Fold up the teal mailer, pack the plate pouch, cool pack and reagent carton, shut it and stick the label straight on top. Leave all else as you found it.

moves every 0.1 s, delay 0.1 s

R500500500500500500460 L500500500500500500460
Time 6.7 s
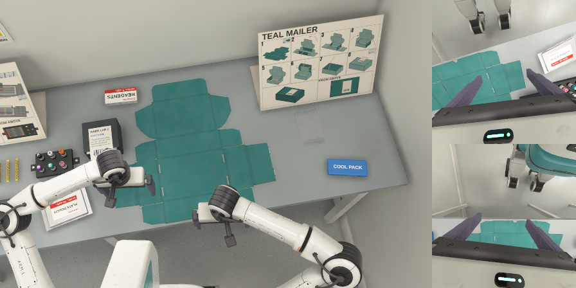C568 R501816317500600500400500496128e567752281 L431825343500600500400500496128e364775312

R507498497496511500460 L487495499500500500460
R517495494489528499460 L467488498500500500460e475490483
R522493492486540498500 L454484497500500500460e467488476
R522491493488543498460 L451483497500500500460e467489473
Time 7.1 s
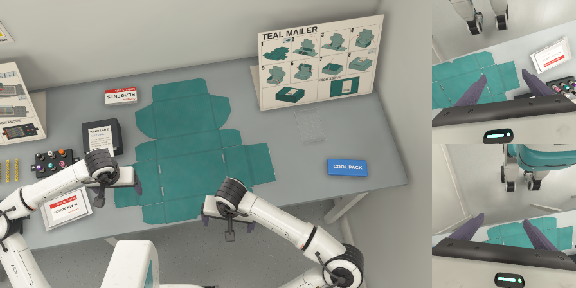C568 R506815315499599490403502524103e568752280 L421822342500600500400500496092e359774309

R520490495491544497460 L452483497500500500460e470491473
R519490497492544496460 L452482497500500500460e474490473
R518490498494544496460 L464487498499500501460e483491479
R517489499496545495467 L484494499499500501460
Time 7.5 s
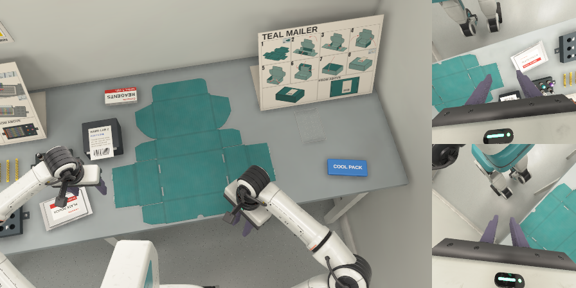C568 R516810313491597479446513583013e572753273 L399814341501600500400501496050e344769295

R517490499497545495500 L498499500500500501460
R516490501499545496500 L501500500500500500460
R515490501500545497500 L500500500500500500460
R516491501500545498500 L500500500500500501469
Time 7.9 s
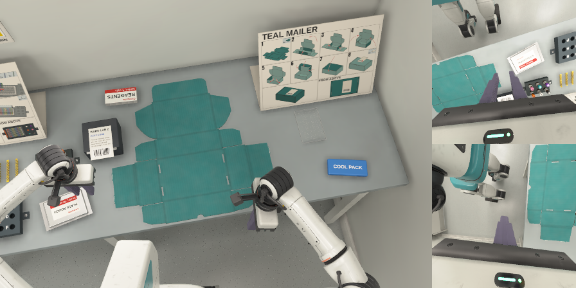C568 R522806314484597484503517599000e574753265 L399814341501600500400501496020e344769294

R516491501500545499500
R517491501501545501500 L500500501500500500500
R517491501503545503500 L500500500
R519491501504544505500
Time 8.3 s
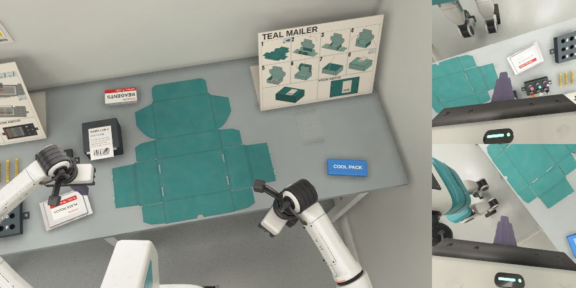C568 R529802314477597499565517574000e579756253 L399814341500600500400500496000e344768294

R519492501505541508500
R518493501506536510500e517538475
R517493500507531511500e515540476
R515494500508523512500e506531470
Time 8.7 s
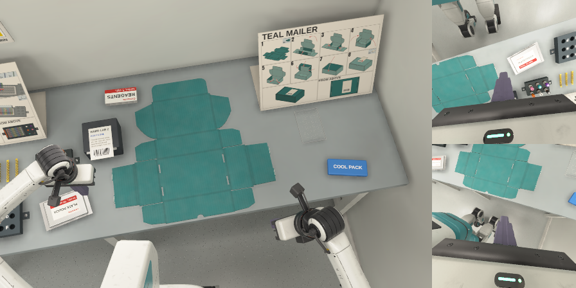C568 R537799314469592523593524528000e585769240 L399814341500600500400500496000e344769294

R512495499509516512500e497520462
R512496499510512512500e490513456
R512495499511511512500e484509453
R511495501517506515500e479515450
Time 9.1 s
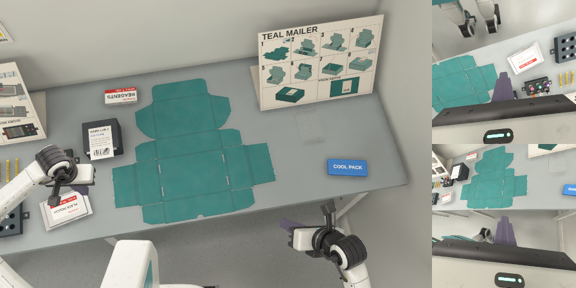C568 R543797314460581544591540510000e585779224 L399814341500600500400500496000e344768294

R510495503526499517500e476527449
R509494505532492516500e483541462
R503492509536485510500e496549484
R496492514539481503500
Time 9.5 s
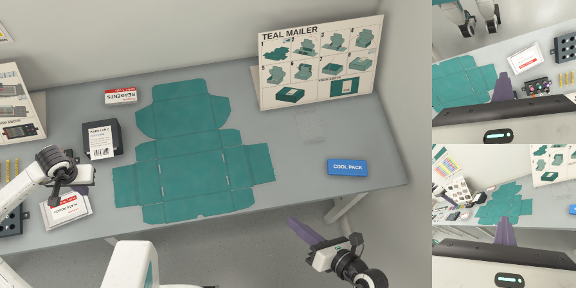C568 R547794316441545567578552534000e577791204 L399814341500600500400500496000e344769294

R489492517539479497500
R482493520537476491500
R475494524534474486500
R465498527528472481500
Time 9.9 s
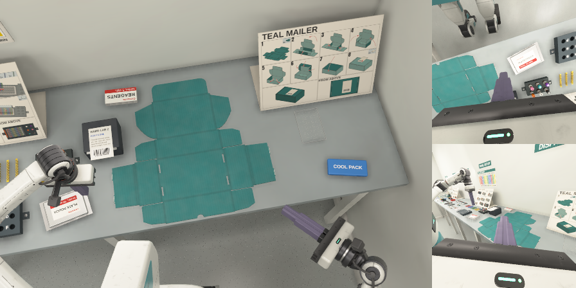C568 R541790324419512558559515579000e583811213 L399814341500600500400500496000e344769294

R455504528520470476500
R448512526512469472500
R446521522504470468500
R449529518499474464500
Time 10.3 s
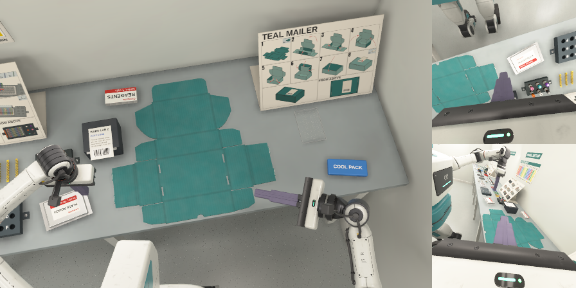C568 R521793335408533521514477596000e593803248 L399814341500600500400500496000e344769294

R456535516498479461500e477462584
R468535515500485460500e470461568
R484531514503490462500e469464550
R495525512504494469500e474470532 L500500500
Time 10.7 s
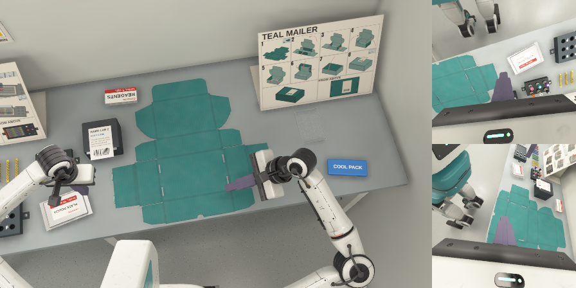C568 R504808342440580497473483595000e584787284 L399814341500600500400500496000e344769294

R499515509503497481500
R500507504502498491500
hold
R500500500501500499500
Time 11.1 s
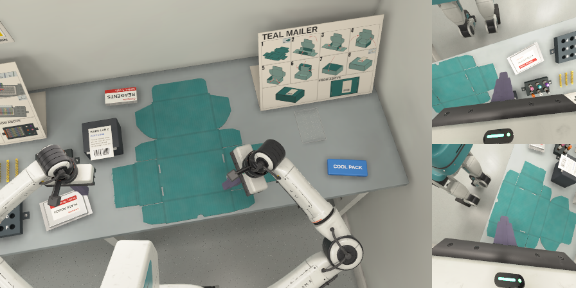C568 R504814345463593498464487592000e576778294 L399814341500600500400500496000e344768294

hold
hold
R500499500 L500498500
R500492500e500492500 L500492500e500491499
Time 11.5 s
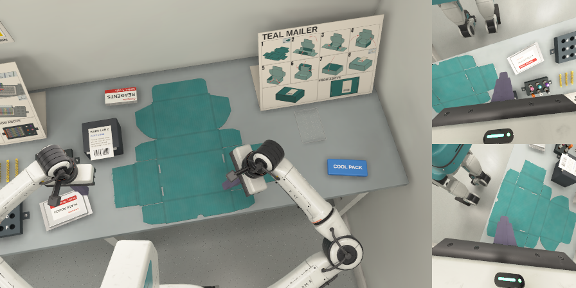C568 R504814345463593499464487592000e576778294 L399814341500600500400500496000e344769294

R500483500e500484500 L500483500e500483499
R499478500e500479500 L500478500e500479500
R500478500e500479500 L500477500e500479500
R500480500e500480500 L500480500e500480500
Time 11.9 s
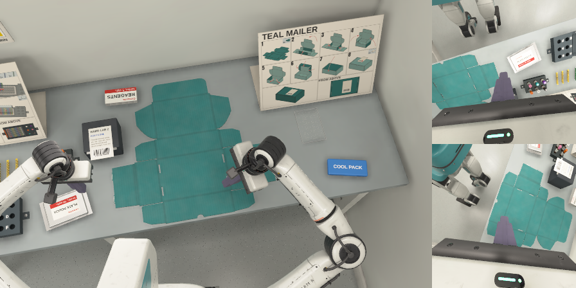C568 R504806345463593499464487592000e575772294 L399806341500600500400500496000e344762294

R500486500e501484499 L500487500e499484500
L500495500
hold
hold
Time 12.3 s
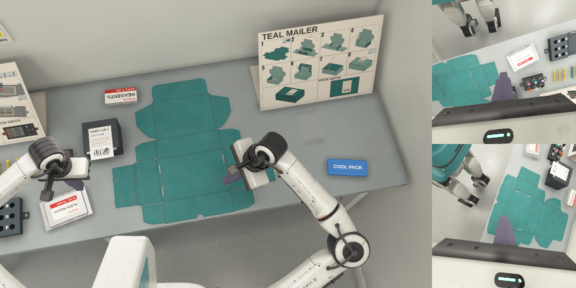C568 R504801345463593499464487592000e576765294 L399801341500600500400500496000e344756294

hold
hold
B495500495
B484500484
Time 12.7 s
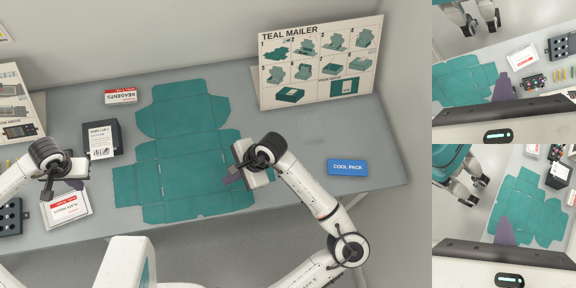C568 R504801345463593499464487593000e576765294 L399801341500600500400500496000e344756294

B470501470
L502498497 B457502457
R501499497 B447502447
B441503442
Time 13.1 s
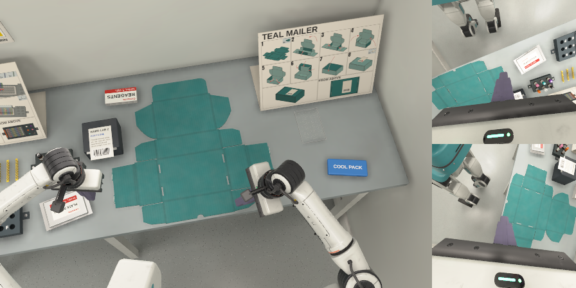C568 R515801325463593502474487596000e580765272 L410801332500600499400500506000e349756292

B440503440
B442503442
B448503447
B457502456
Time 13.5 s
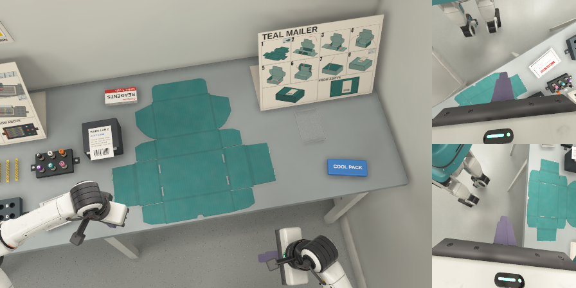C568 R529801287464593509492487599000e584765223 L427801312500600500403500524000e360756284

B469501468
B483501482
R500501503 B498501492
L499501503 B512500488
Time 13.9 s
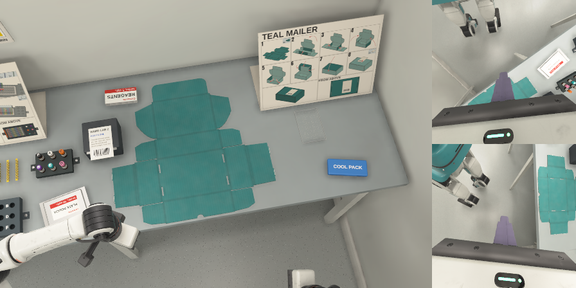C568 R533801269465593513500486599000e581765195 L433801302500600500405500532000e366756279

B524499474
L502501501 B535498458
R502501500 B545498445
L502501501 B553497436
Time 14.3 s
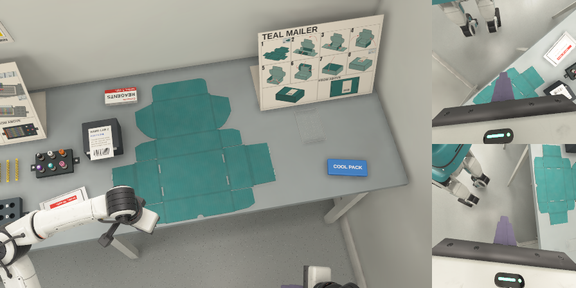C568 R544801272466593516509487599000e585765194 L449801314500600500409500541000e376756293

R501501500 B557496431
B558496429
B556496431
B552497436
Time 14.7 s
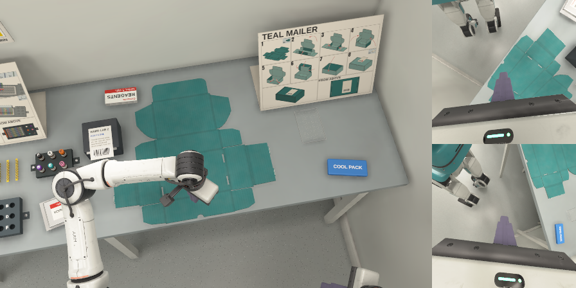C568 R571801272470593522530487595000e594766188 L487801335500600500419500559000e410756328

B545498445
B535498457
L498499499 B524499471
R498499500 B511500486
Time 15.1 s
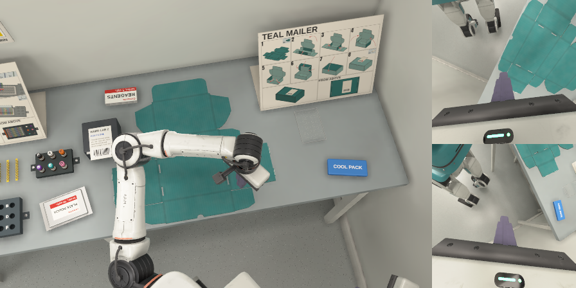C568 R591801269474593527544487589000e601766182 L517802344499600500429500571000e443756351

R498499501500500500500 L497499500 B503500500
B501500513
B503500523
B506500533
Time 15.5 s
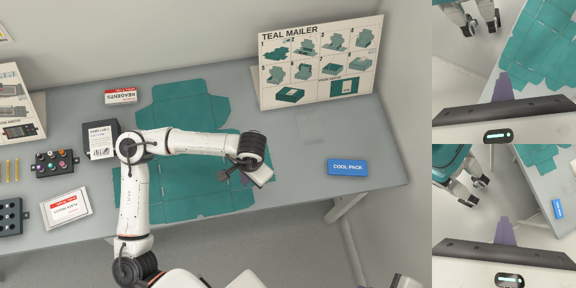C568 R591801273473593526542487590000e604766186 L515801346500600500428500569000e444756354

R500500501 B508500543
B509501552
R499499501 L499500501 B511501560
B512501566
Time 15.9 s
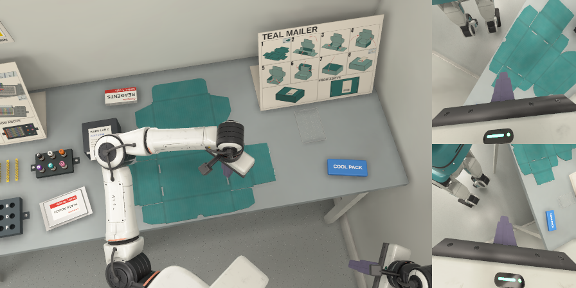C568 R587801290470593522530487594000e610765201 L502801352500600500420500560000e433756351

R500500501 B513500571
B513501575
L499500499 B513501578
B513501579
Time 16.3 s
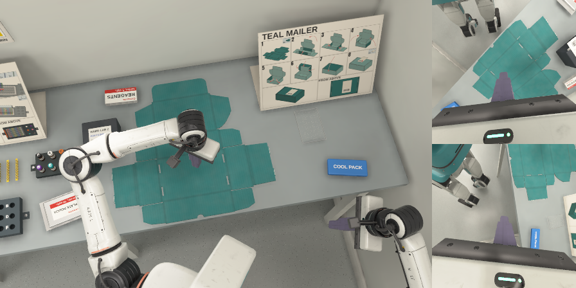C568 R573801321465593514506487599000e617765244 L475801360500600500407500538000e406756340

R499500500 B514501578
B513501576
B512501572
L500500500 B512501567
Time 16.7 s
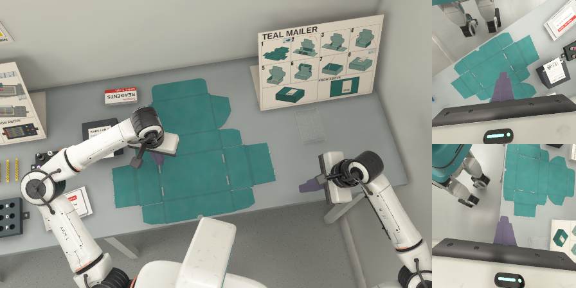C568 R556801342463593506485487598000e616765272 L452801360500600500402500518000e391756328

B511500560
B509500553
B507500545
R501499499 B506500535
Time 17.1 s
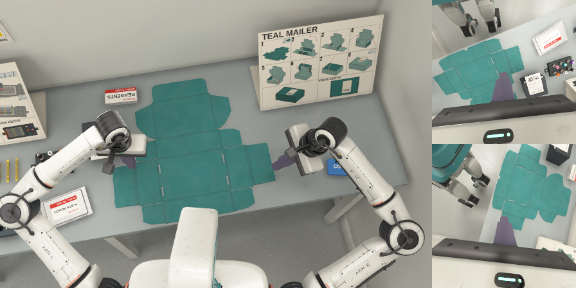C568 R536801359463593499467487593000e607765306 L431801356500600500400500498000e375756311

L501500500 B504500524
B503500514
R501500499 L502499500
hold
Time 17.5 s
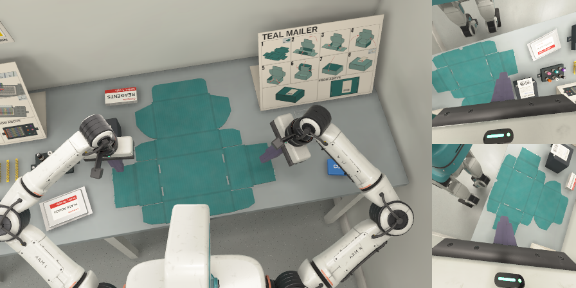C568 R531801362463593498462487592000e604765312 L426801355500600500400500493000e373756307

L500500500
hold
hold
hold
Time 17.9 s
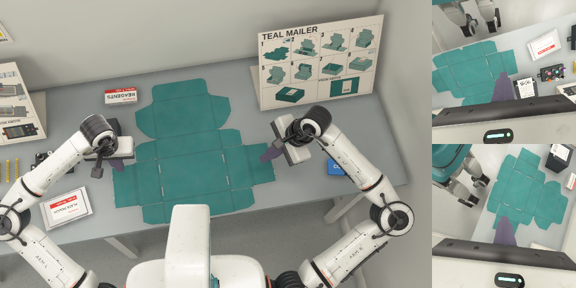C568 R531801362463593498462487592000e604765312 L426801355500600500400500494000e373756307

hold
R500516495504486496500 L502520489500498500500
R500533491509472492500 L504541478500497500500
R500539490510466491500 L503549473500496500500
R501538490510466491500 L504547473500496500500e484516490
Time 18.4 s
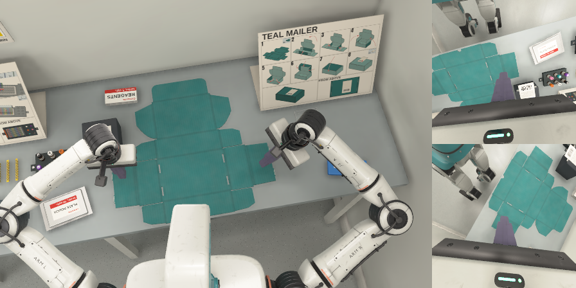C568 R531808360469595497443484581000e604767313 L427810350500600500400500491000e369760306

R501539489509466491500 L505547474500496500500e487515492
R501539490507465491500 L504548474500496500500e489516494
R501538490506465491500 L504548474499496499500e490518495
R501537490505466491500 L504544476499497499500e493516497
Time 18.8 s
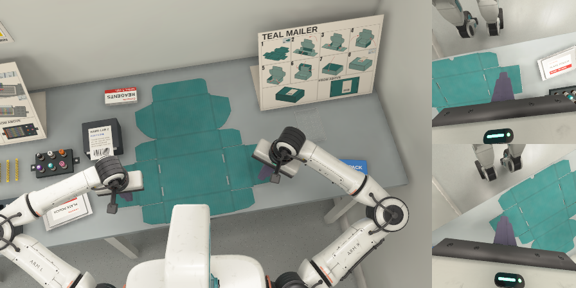C568 R532827355485599497406487533000e603773317 L429834337499600500401499484000e363769302

R501535490504468492500 L503526484
R500530492503472493500e494504508 L501508495
R500521494502481495500
R500511497501490497500 L500500500
